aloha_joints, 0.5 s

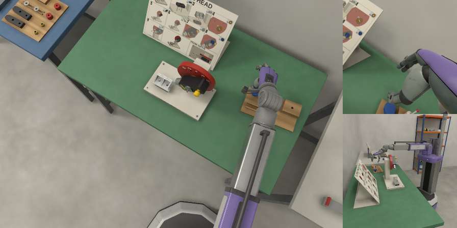R joints 15 92 208 12 -39 -2, 884 -170 173, 31 11 -94, 92 -27 27, 58, tips 15 11 122, 24 84 123, 6 84 123, -9 32 78, -18 32 70. Torso joints 669. Base. Camera 391 129 1201, 27 4 -96, 11 -99 -1
[0.259, 1.601, 0.208, 0.207, -0.679, -0.027, 0.63, 0.015, 0.011, 0.122, 0.024, 0.084, 0.123, 0.006, 0.084, 0.123, -0.009, 0.032, 0.078, -0.018, 0.032, 0.070, 0.669, 0.000, 0.000, 0.000]

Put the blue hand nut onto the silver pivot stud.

[0.265, 1.524, 0.253, -0.085, -0.865, 0.161, 0.63, 0.015, 0.011, 0.122, 0.024, 0.084, 0.123, 0.007, 0.084, 0.123, -0.009, 0.032, 0.078, -0.018, 0.032, 0.071, 0.669, 0.000, 0.000, 0.000]
